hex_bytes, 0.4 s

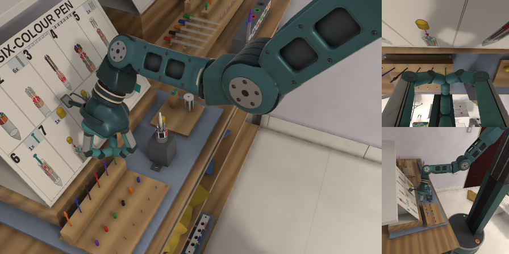R -168 659 547, 0 100 0, 81 0 59, 1, tips 0 -8 136, 9 5 137, -7 4 137. Base. Camera 760, 0 73 69, 100 0 0

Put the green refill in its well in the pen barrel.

80B81F63C800800800FFF800800800800800800800800800800800800
